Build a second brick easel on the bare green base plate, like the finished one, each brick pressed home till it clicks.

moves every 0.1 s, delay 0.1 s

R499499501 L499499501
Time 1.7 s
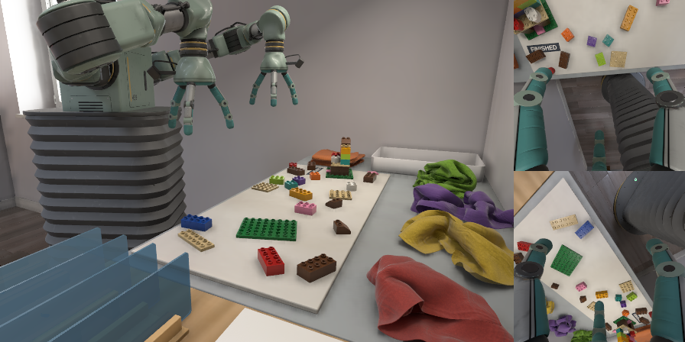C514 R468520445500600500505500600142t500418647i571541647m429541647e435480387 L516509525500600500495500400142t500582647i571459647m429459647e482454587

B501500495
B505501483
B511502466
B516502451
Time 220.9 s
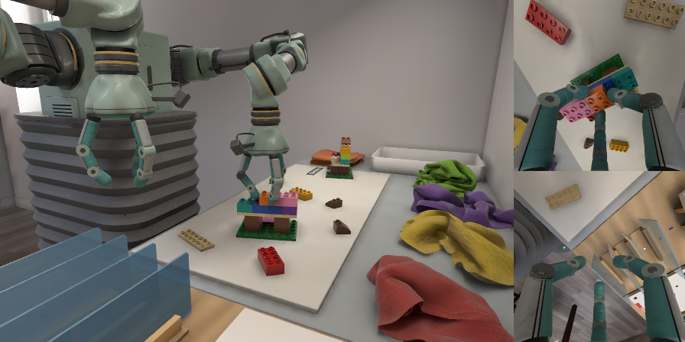C514 R452532378500600500487500401047t500469647i527516647m473516647e398464334 L508553422502600500401502515036t500523645i524487646m476487646e523474488

L501481518m498498501
L503487534t500504501i501498501m499499501
L504494547500501501500
L505501559
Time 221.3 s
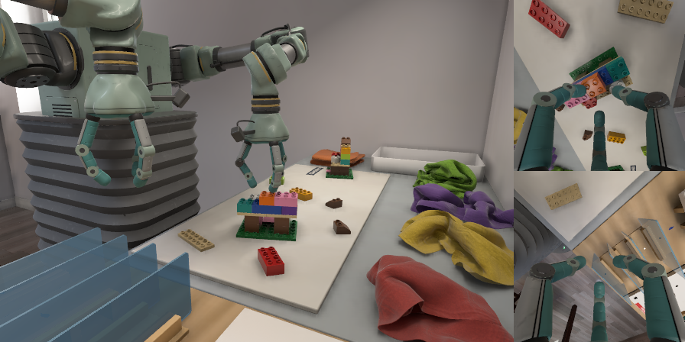C514 R452532377500600500487500401047t500469647i527516647m473516647e398464334 L508548429502600500401503515046t500531646i527484646m473485646e526470498

L505503564500502501500
L505504566
L505505566500502500500
L505506565
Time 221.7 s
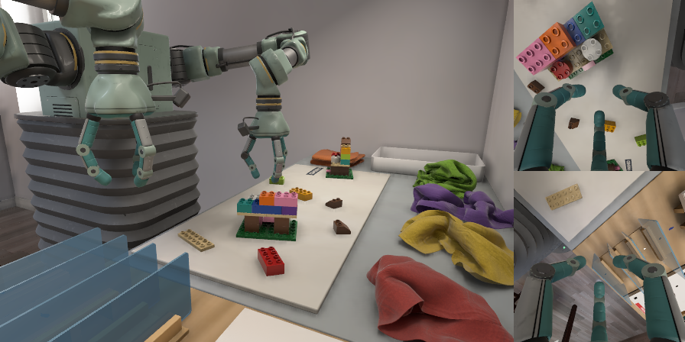C514 R452531378500600500487500401047t500469647i527516647m473516647e398464334 L510549452501600499401502517047t500531646i527484647m473484647e528470520

L505508566501502501500
L506509565
L505511565
L505512564500501500500
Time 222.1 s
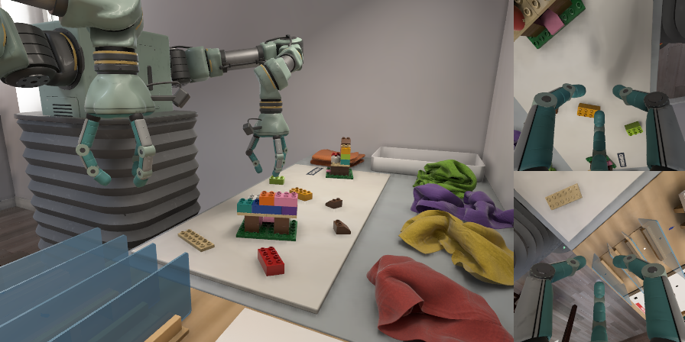C514 R452531378500600500487500401047t500469647i527516647m473516647e398464334 L513552475501600499402501519047t500531646i527484647m473484647e525472544

L505513564500502500500
L505515564
L505516563501502500500
L504516558
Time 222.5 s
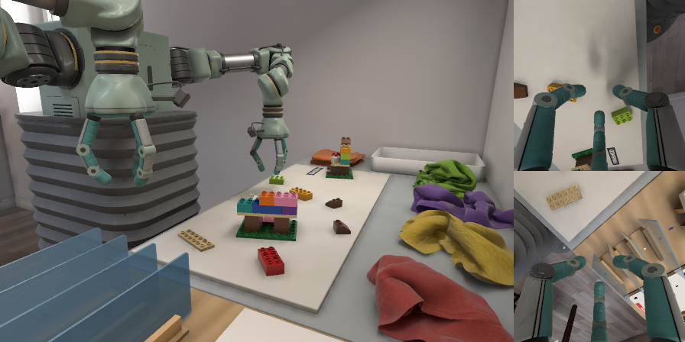C514 R452531378500600500487500401047t500469647i527516647m473516647e398464334 L515558498501600499402501521047t500531646i527484647m473484647e515476568

L504515552e467516547
L504513543501501500500e471516537
L503510535
L501507524
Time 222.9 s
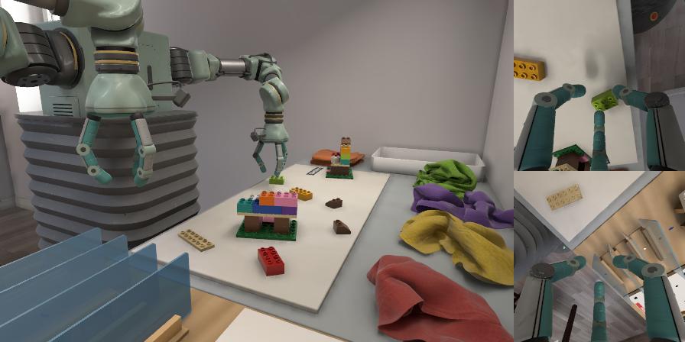C514 R452531378500600500487500401047t500469647i527516647m473516647e398464334 L516563515500600499403500522047t500531646i527484647m473484647e506480581

L501504515
L500501507500500500500
hold
hold
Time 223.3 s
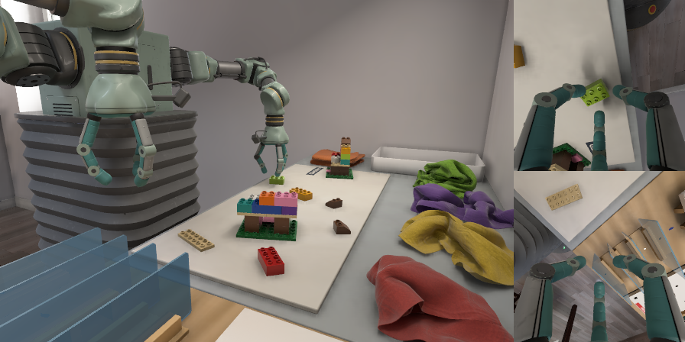C514 R452531378500600500487500401047t500469647i527516647m473516647e398464334 L517565522500600500403500523047t500531646i527484647m473484647e500483587

L499499500
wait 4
L498498499
hold
hold
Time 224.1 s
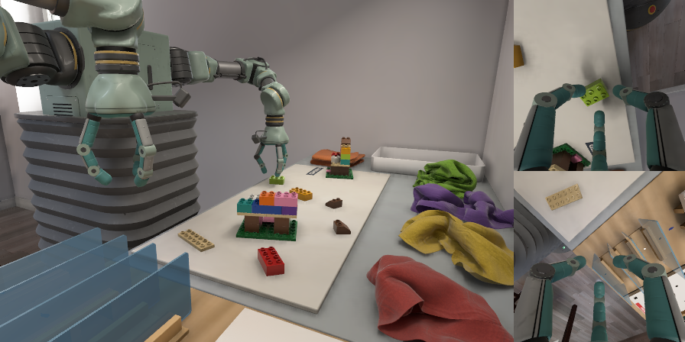C514 R452531378500600500487500401047t500469647i527516647m473516647e398464334 L517565522500600500403500523047t500531646i527484647m473484647e500482586

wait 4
L500502500
L500505500
L499510500
L499512500
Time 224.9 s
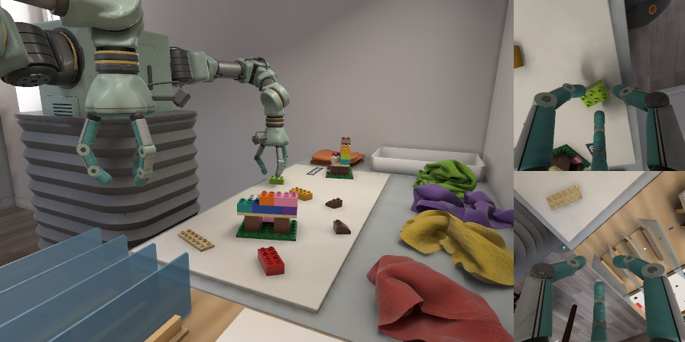C514 R452531378500600500487500401047t500469647i527516647m473516647e398464334 L517567522500600500403500523047t500531646i527484647m473484647e501483586

L499511500
L499508500
L499504500
hold
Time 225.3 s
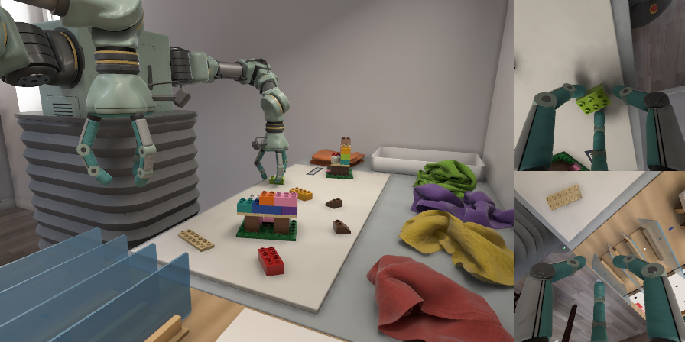C514 R452531378500600500487500401047t500469647i527516647m473516647e398464334 L517571522500600500403500523047t500531646i527484647m473484647e502484585

hold
L499499500
hold
Lt500497500i496503500m504502500
Lt500490500i495503500
Lt500493500i495503500m504503500
Li495503500m504503500
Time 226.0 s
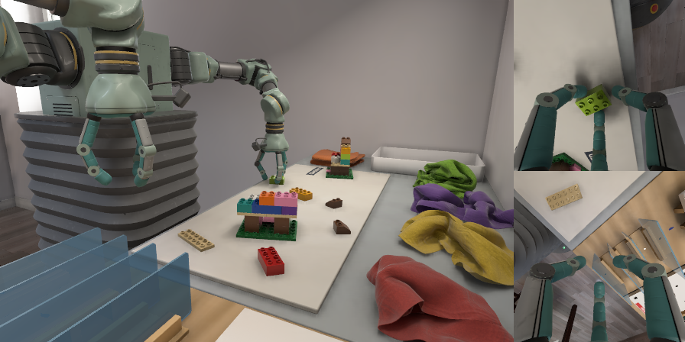C514 R452531378500600500487500401047t500469647i527516647m473516647e398464334 L517571522500600500403500523038t500525646i524486647m476486647e502484585

Lt500498500i495503500m504503500
Li497502499m503501499
L499499500501500500500t500494498i491505496m509504496
Lt500489495i484508491m516508492
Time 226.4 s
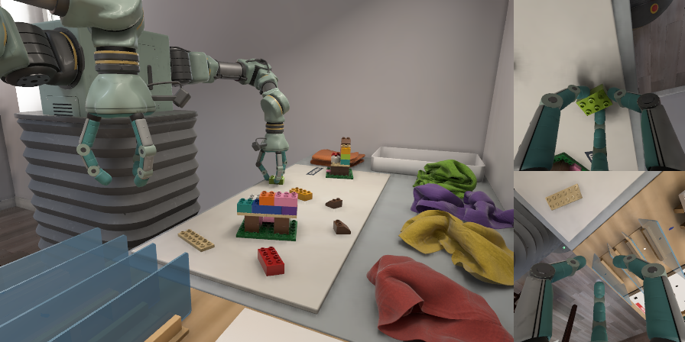C514 R452531378500600500487500401047t500469647i527516647m473516647e398464334 L517571522500600500403500523032t500522646i522489647m478488647e502484585

L499498500i484508492
L499494498t500489495i483508491m517508492
L498490493t500488495i481509491m519509491
L495485482t500488494i481509490m520509490
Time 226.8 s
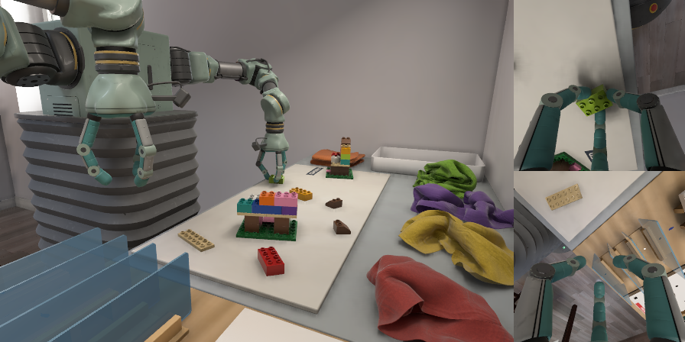C514 R452531378500600500487500401047t500469647i527516647m473516647e398464334 L517570521500600501403500523029t500520645i520490646m478489646e503484584

L493482470
L490479458500499500500
L488478449
L486478444500498500500
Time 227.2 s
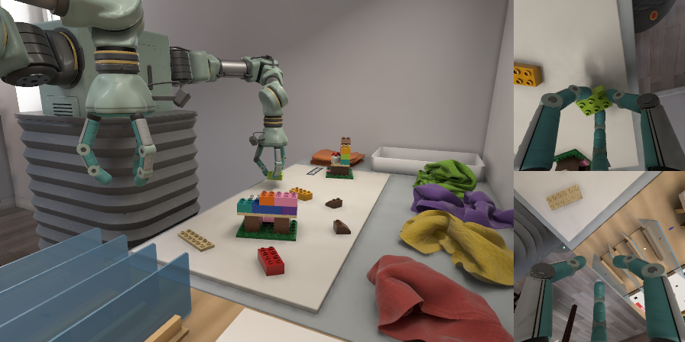C514 R452531378500600500487500401047t500469647i527516647m473516647e398464334 L514563507500600501402500522029t500520645i520489646m479489646e512481573

L486479442e535487440
L486480442499499499500e530488437
L486480442499499499500
L486482442
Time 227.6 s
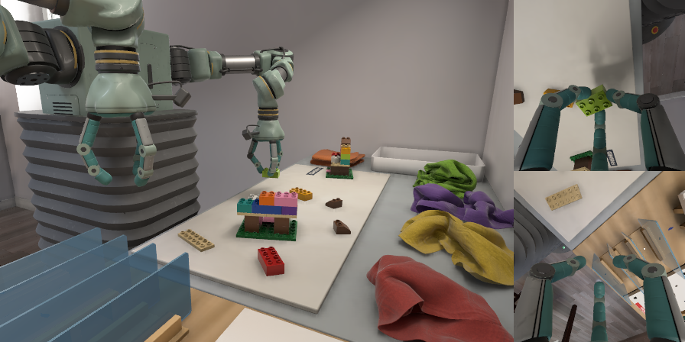C514 R452532378500600500487500401047t500469647i527516647m473516647e398464334 L509556486501600500402501521029t500520645i520489646m479489646e523476551

L486482441499498500500
L486485441
L486487441500498500500
L486488441
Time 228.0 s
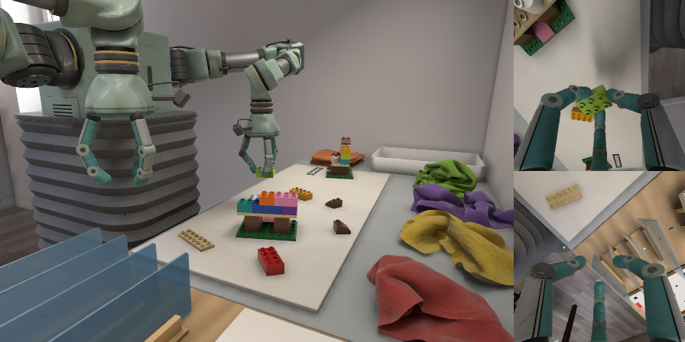C514 R452531378500600500487500401047t500469647i527516647m473516647e398464334 L505551464501600500402501519029t500520645i520489646m479489646e529474528

L486488441499498500500i480509490m520509490
L486490441
L487491442499499499500
L487492446499499499500
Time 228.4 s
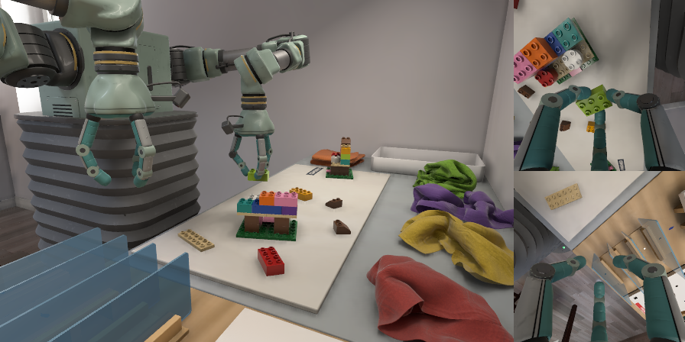C514 R452532378500600500487500401047t500469647i527516647m473516647e398464334 L500547442501600500401501517029t500520645i520489646m478489646e528473505

L489493452
L491496461499499500500
L493499470
L495500480
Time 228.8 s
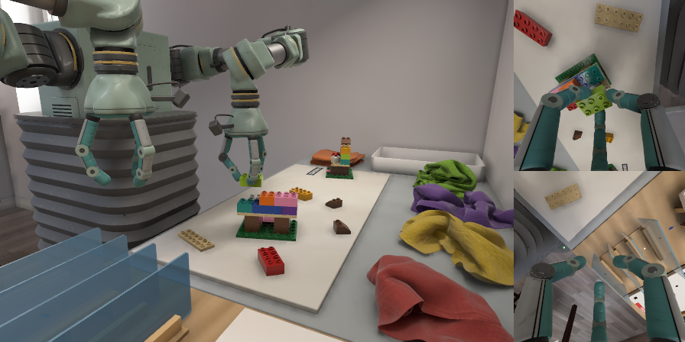C514 R452532377500600500487500401047t500469647i527516647m473516647e398464334 L497546428502600500401501516029t500520645i520489646m478489646e524472492

L497500488
L498500495
hold
hold
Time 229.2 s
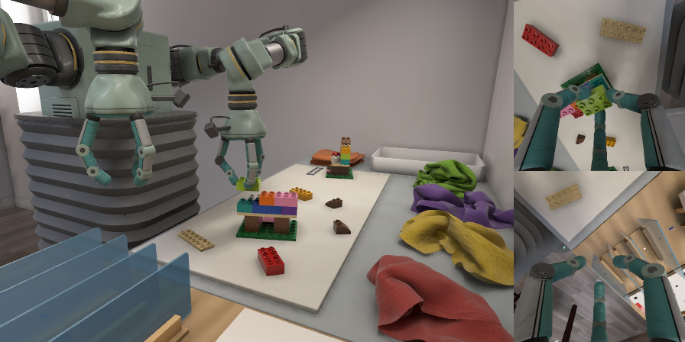C514 R452531378500600500487500401047t500469647i527516647m473516647e398464334 L496546423502600500401502515029t500520645i520489646m478489646e522473486

Lt500489495i479508490m521509490
hold
hold
hold
hold
L500499502
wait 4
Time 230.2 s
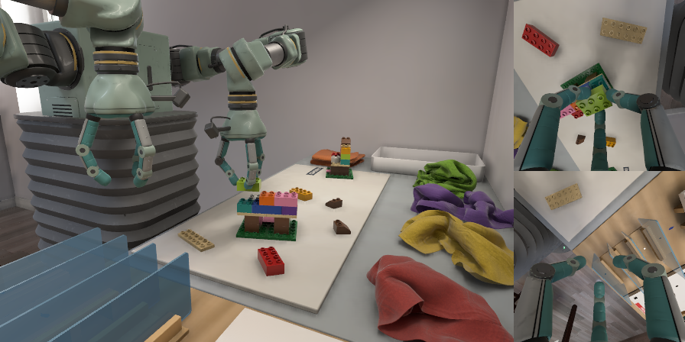C514 R452532378500600500487500401047t500469647i527516647m473516647e398464334 L496547423502600500401502515029t500519645i520489646m478489646e523473486

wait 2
L499501502m522508490
L499504502
L499508502500499499500
L499510502
L499510502
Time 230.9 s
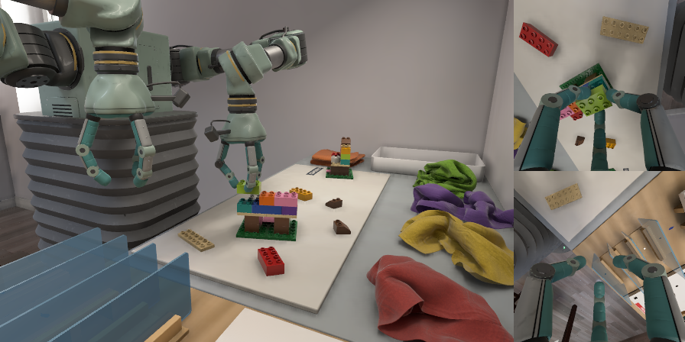C514 R452532378500600500487500401047t500469647i527516647m473516647e398464334 L496549423502600500401502515029t500519645i520489646m479488646e523474486

L499508502
hold
hold
hold
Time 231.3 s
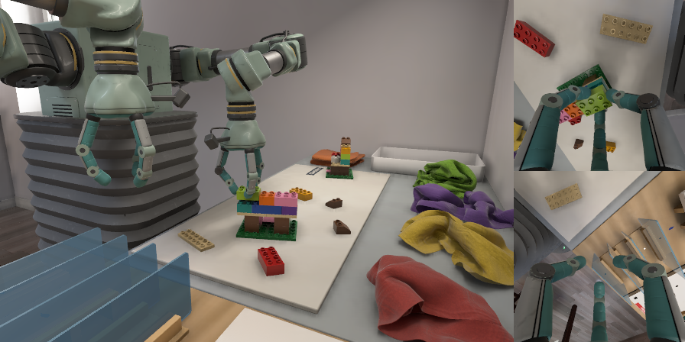C514 R452531378500600500487500401047t500469647i527516647m473516647e398464334 L495552423502600500401502515029t500519645i520489646m479488646e523476486

L499499501
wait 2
L500499501
L500500501
L500501501499501501500
L500501501
L500502501
